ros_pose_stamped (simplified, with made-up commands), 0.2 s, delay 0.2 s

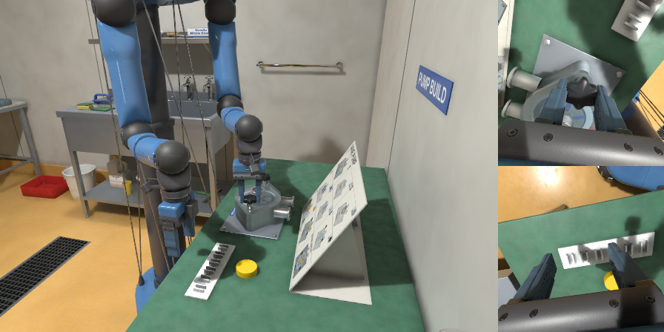R 436 -350 115, 0 0 -100, -38 92 0, 75. L 436 -75 118, 0 0 -100, -81 -59 0, 39. Base. Camera 995 -783 596, -57 72 -38, 79 62 -2
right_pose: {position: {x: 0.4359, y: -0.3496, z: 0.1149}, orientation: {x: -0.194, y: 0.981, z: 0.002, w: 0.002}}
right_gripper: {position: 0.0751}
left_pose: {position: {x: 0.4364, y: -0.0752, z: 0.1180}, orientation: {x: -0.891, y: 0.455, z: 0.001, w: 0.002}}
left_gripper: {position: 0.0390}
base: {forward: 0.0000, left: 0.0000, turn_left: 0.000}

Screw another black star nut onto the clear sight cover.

right_pose: {position: {x: 0.4361, y: -0.3498, z: 0.1146}, orientation: {x: -0.194, y: 0.981, z: 0.002, w: 0.002}}
left_pose: {position: {x: 0.4364, y: -0.0752, z: 0.1126}, orientation: {x: -0.891, y: 0.455, z: 0.000, w: 0.001}}
left_gripper: {position: 0.0290}
base: {forward: 0.0000, left: -0.0002, turn_left: 0.000}
